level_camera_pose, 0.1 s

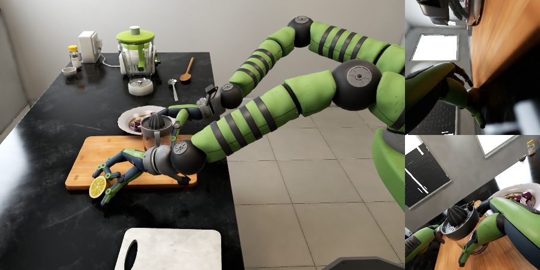R -117 532 818, -48 45 -75, -85 -5 52, 89, tips 15 -11 143, 23 94 144, 6 94 144. L -246 555 640, -79 54 -29, 43 15 -89, 52, tips 15 6 144, 15 -89 143, 7 -34 82. Camera 585, 0 53 85, 100 0 0
R471633454452545425415495552089t500500500i500500500m500500500 L438639410421554471543515411052t500500500i500500500m500500500

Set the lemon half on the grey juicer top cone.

R471633454452545425415495552075t500505501i500496500m500496499 L438639410421554471543515411048t500495501i500506500
